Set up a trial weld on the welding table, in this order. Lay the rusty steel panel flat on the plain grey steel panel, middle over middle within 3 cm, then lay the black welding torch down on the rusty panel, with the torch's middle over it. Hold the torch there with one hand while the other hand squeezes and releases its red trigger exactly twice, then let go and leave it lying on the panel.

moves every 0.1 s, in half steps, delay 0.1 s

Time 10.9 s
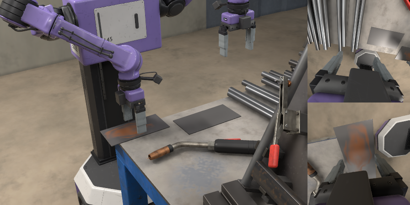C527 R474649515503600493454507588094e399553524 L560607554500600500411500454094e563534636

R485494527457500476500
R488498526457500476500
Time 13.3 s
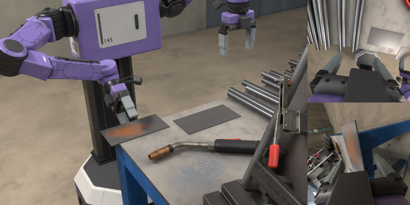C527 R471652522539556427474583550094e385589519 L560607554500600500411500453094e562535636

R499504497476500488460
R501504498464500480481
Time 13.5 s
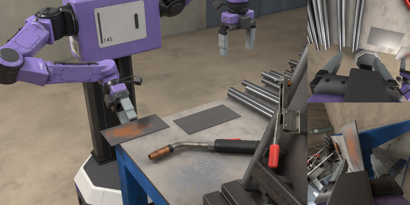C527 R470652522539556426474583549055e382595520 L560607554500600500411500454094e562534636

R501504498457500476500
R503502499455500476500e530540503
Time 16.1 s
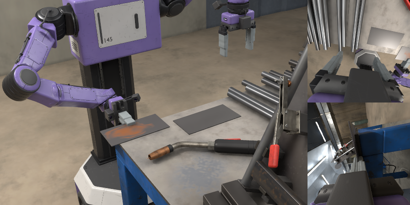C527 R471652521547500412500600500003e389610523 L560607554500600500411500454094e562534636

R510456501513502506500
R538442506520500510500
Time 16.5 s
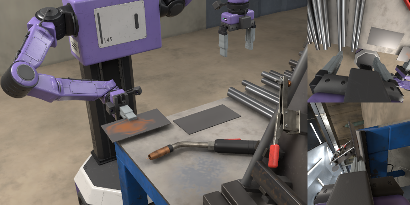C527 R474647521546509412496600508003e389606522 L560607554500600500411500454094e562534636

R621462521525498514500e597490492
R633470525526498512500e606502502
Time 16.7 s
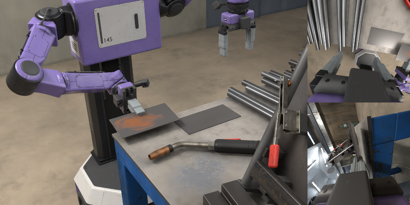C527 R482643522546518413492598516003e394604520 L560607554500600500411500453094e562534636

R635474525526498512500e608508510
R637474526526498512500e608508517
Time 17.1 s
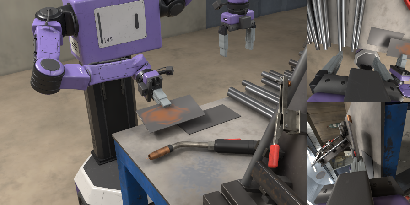C527 R503639525544535417484594531003e411604521 L560607554500600500411500454094e562534636

R633476525527500515500e607510540
R619486522524498512500
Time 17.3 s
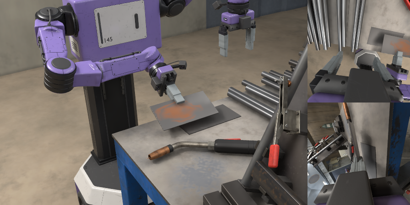C527 R514638527542543420480590538003e420605523 L560607554500600500411500454094e562534636

R598500520519498508500
R565518514511498504500
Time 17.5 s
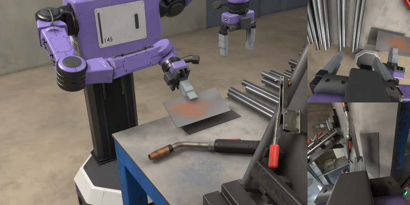C527 R524636529540551424476586545003e428606526 L560607554500600500411500454094e562534636

R536528507
R512524502
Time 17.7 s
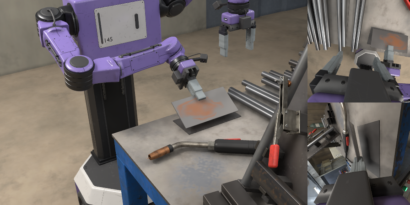C527 R529638530540554426475584548003e434607529 L560607554500600500411500453094e562534636

hold
hold
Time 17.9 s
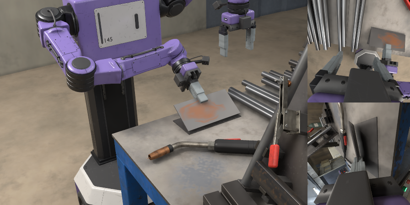C527 R530640530540554426475584548003e435609530 L560607554500600500411500454094e562534636

hold
hold
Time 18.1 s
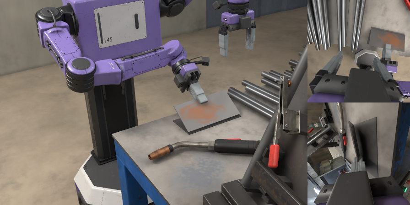C527 R530641530540554426475584548003e434609530 L560607554500600500411500454094e562534636

R500500500499500502540
R500500500499500502540
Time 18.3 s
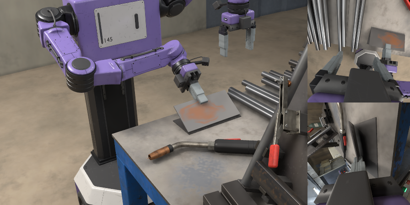C527 R530641530540554426475584548005e434609530 L560607554500600500411500454094e562534636

R500500500499500502540
R500500500500500500500
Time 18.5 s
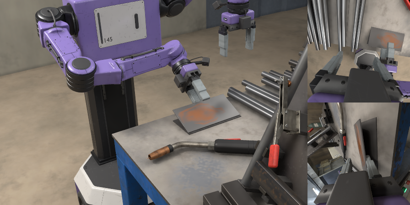C527 R530641530539554426474584548058e435609530 L560607554500600500411500454094e562534636

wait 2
R497500501
R495506511
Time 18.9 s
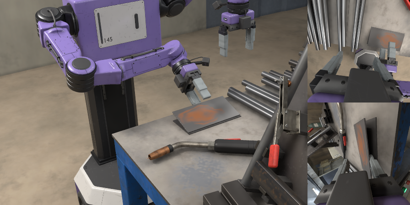C527 R530641530539554426474584548061e435609531 L560607554500600500411500454094e562534636

R488512519
R482512532
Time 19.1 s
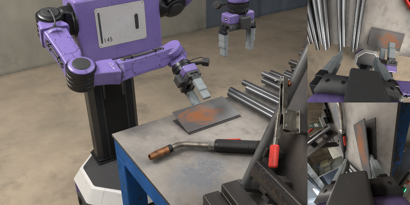C527 R530641530539554426474584548061e435609530 L560607554500600500411500453094e562534636

R478506537
R472490537e501490496
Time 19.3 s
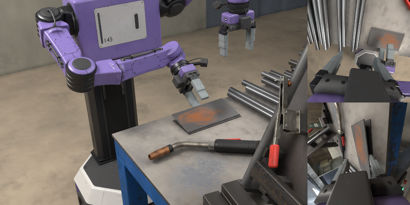C527 R528643533539554426474584548061e435609531 L560607554500600500411500454094e562534636

R465472533500500500519e495482490
R447444515499498502500
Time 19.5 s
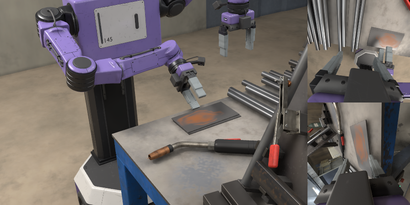C527 R526642536540554426474584548060e435608530 L560607554500600500411500454094e562534636

R433424494498492508500 L499500496498500499486
R421422471493482515500 L497510476495496496500
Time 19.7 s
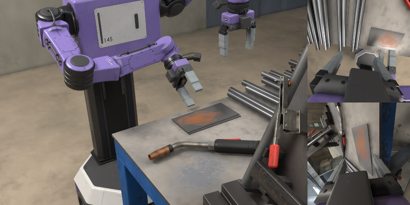C527 R523638537540554426474584547080e434607529 L560607554500600500411500453094e562534636

R415436457489472522500 L492520451488490490500
R412450445487464527500e376472455 L490534419482484484500
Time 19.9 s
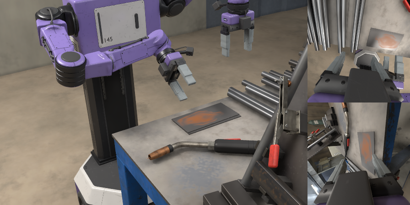C527 R516631535542554427468584544080e429602525 L560608552501600499412500453080e562534635

R412460441487462529500e363482464 L485546393475478480500
R412464439487460529500 L485552374470476476500
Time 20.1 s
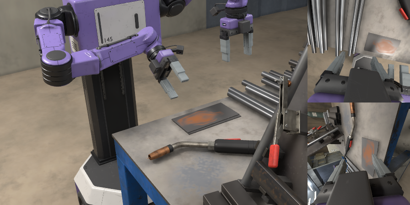C527 R509627531545555430458583538080e420599521 L559611546505600494414501449080e561534631

R413464442487460529500 L485556366467474473500e450504397
R415464442487460529500 L484556363467474473500
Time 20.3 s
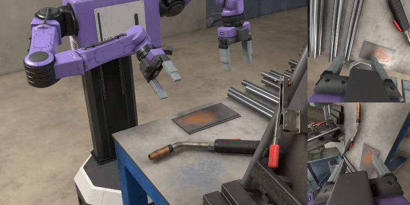C527 R503625527548556433448580530080e408598519 L558615536512598487418503443080e558534624

R415464444485460529500 L483556365464474474500
R415464444485460529500 L481556364464474474500
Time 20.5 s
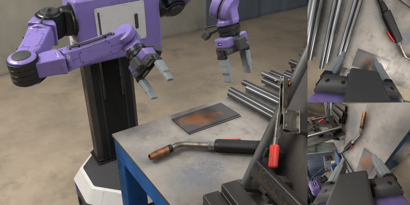C527 R496622522551558436438576520080e397596518 L556619525521596480423504436080e553534616

R415464444487460529500e360474532 L483554365465474472500
R415464444487460529500 L484554363465474472500
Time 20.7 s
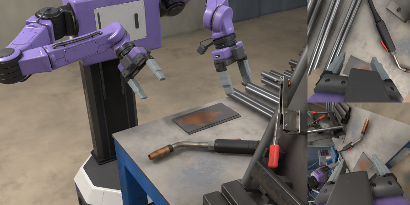C527 R489619518553560440431571510080e385594519 L555624515529592473428503431080e547535607

R415464444487460529500 L483552365465474472500e400568389
R417466445487460527500 L484550369466476475500
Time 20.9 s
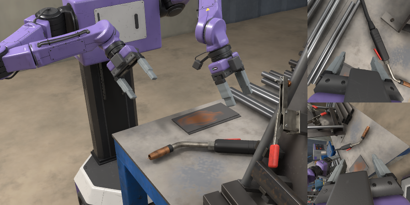C527 R482616513554562443424566499080e374592522 L554628504538587468434502425080e539539597

R420466448488462526500 L484546378468478475500
R432472456491468522500 L486540397473482479500
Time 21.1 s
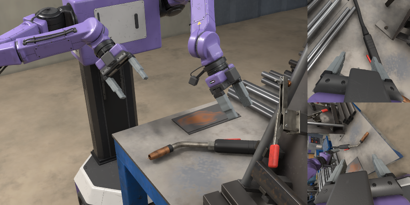C527 R475613509555564447420559489080e364589527 L553632494546581464439499421080e532545589

R448478465493476517500 L487530421478486483500e449586449
R469486480495486511500 L490516451485492489500
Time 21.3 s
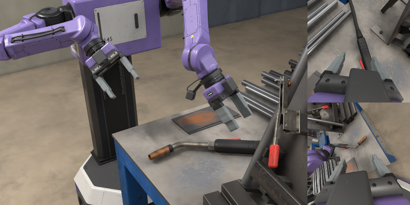C527 R470611505556566450418554480080e357586532 L552636486552576461443497418080e525553582

L495508475
R496498499499498502500
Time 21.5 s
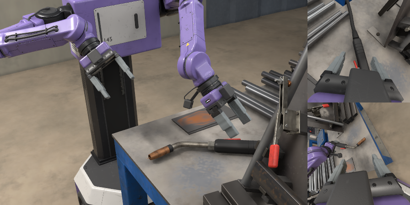C527 R467610504556567452418551476080e354585534 L551637482555573460445496417080e522559579

hold
hold
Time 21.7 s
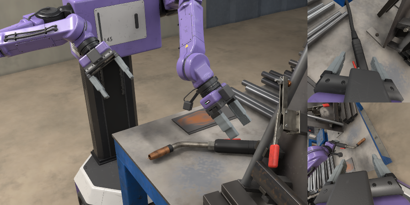C527 R467610504556567452418551475080e353585535 L551637481556572459445495417080e522560579

hold
L513512492500498500500
L522526484
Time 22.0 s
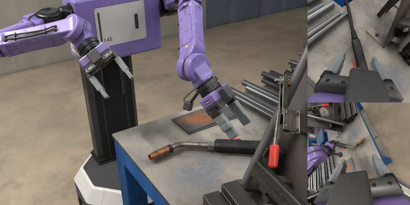C527 R467610504556567452418551475080e353585535 L551637481556572459445495417080e522560579

L533542475
L536548471500498500500
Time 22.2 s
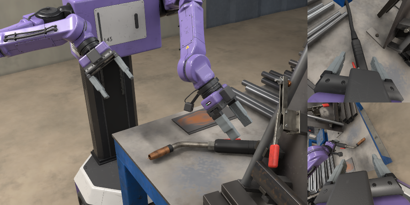C527 R467610504556567452418551475080e353585535 L552639480556572459446495416080e522563578

L536546473
L532540477
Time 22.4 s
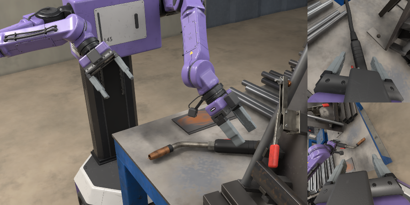C527 R467610504556567452418551475080e353585535 L555642478556572460446495416080e523569577

R500498500 L527534481
L524530484
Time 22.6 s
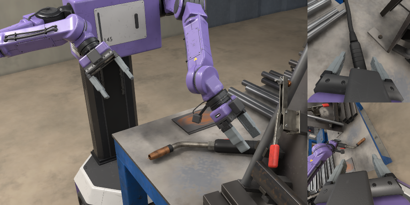C527 R467610504556567452418551475080e353585535 L557646476557572460446495416080e524575576

L516520488
hold
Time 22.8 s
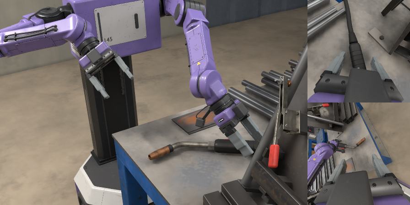C527 R467610504556567452418551475080e353585535 L559648474556572460446495416080e524580575

hold
L500500500500500500460
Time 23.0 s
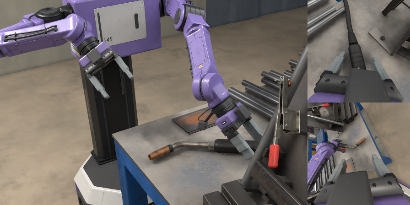C527 R467610504556567452418551475080e353585535 L561650474557572460446495416080e523584575

L500500500500500500460
L500500500500500500460
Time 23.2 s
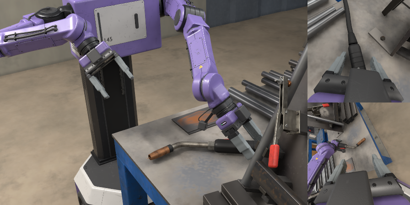C527 R467610504556567452418551475080e353585535 L561650474557572460446495416060e523584575

L498502499500502500490
L499502497500502500490
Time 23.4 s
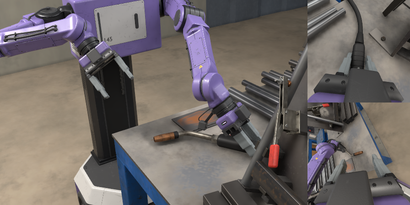C527 R467610504556567452418551475080e353585534 L561649474557572460447495415043e523584575

L499502497497502501490
L499502497497502501490
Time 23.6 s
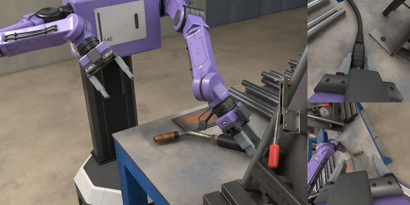C527 R467610504556567452418551475080e353585534 L561649474557572461447495415043e523585575

hold
hold
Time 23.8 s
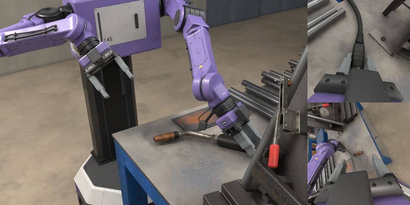C527 R467610504556567452418551475080e353585535 L561649474557572460447495415043e523584575

hold
L492480500
L485454500
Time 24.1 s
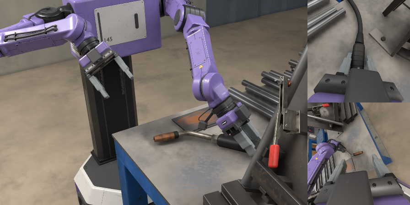C527 R467610504556567452418551475080e353585535 L561649474557572460447495415043e523584575

R500500500 L477418501
L471388506500502500500
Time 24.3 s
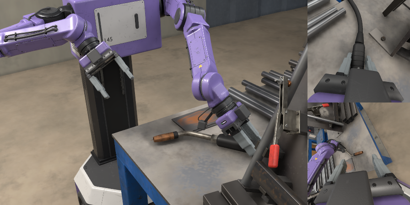C527 R467610503556568452417551475080e353585535 L560648474557572460447495415043e523582575

L467376519e504384520
L463378539e504368533
